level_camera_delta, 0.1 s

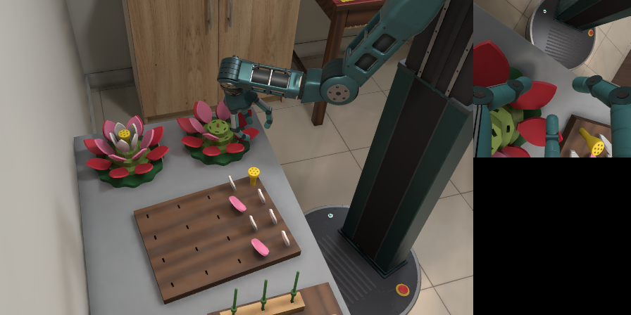R 83 969 1014, 40 91 -8, 33 -22 -92, 60, tips 0 -38 153, 33 19 153, -34 20 153. Base. Camera 1057, 2 74 68, 100 -3 0

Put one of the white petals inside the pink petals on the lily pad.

R498480470500494502504t500498500i502501500m499501500 B500500500
